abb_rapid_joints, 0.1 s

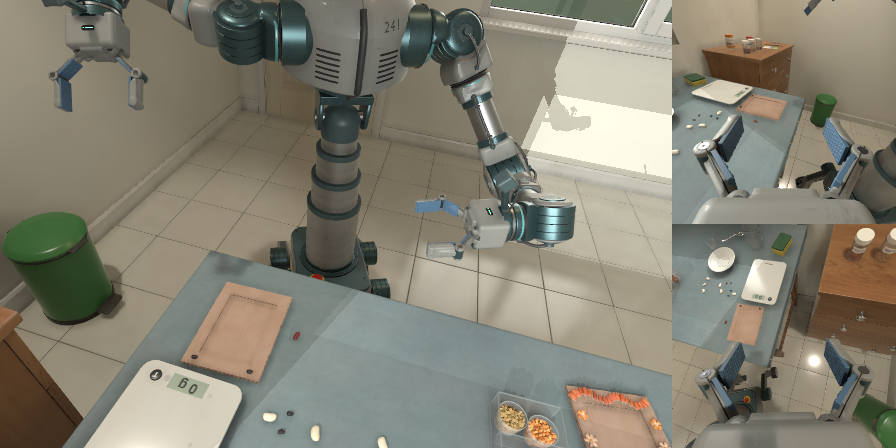R joints 75 128 -48 143 -81 56 37, 319 -444 331, 68 -3 -73, -15 -98 -10, 96. L joints 34 26 -21 99 112 -78 119, 463 46 190, -13 -98 -13, -99 13 3, 96. Torso joints 291. Base. Camera 928 -209 624, -73 17 -66, 16 98 8
T_ROB_R: MoveAbsJ [74.7,127.5,-48.0,142.7,-81.5,56.1,36.7], vmax, fine, tool0;
T_ROB_R: g_MoveTo 96.0;
T_ROB_L: MoveAbsJ [33.6,26.0,-20.5,98.6,111.8,-77.8,119.5], vmax, fine, tool0;
T_ROB_L: g_MoveTo 96.0;
Set_torso [290.7];
Set_base [0.0,0.0,0.0];

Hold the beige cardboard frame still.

T_ROB_R: MoveAbsJ [74.4,127.2,-47.3,142.9,-81.8,56.4,37.5], vmax, fine, tool0;
T_ROB_L: MoveAbsJ [33.5,26.1,-20.3,98.2,112.2,-78.1,119.1], vmax, fine, tool0;
Set_base [-14.2,-18.1,0.9];
